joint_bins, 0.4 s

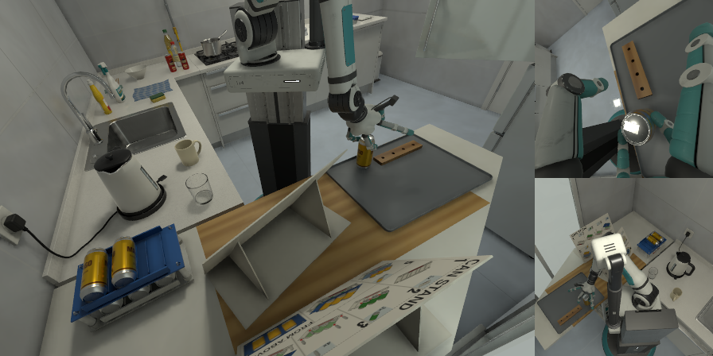R joints -51 41 127 77 45 18, 165 407 150, -54 42 -73, 57 -46 -68, 87, tips 0 -50 146, 113 -36 129, 32 42 147, -32 42 147, -113 -37 129. Torso joints 871. Camera 942 301 637, -69 -28 -67, -26 96 -13

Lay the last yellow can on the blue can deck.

130 104 136 112 133 149 117 128 128 128 128 128 128 127 128 128 129 127 127 128 128 128 128
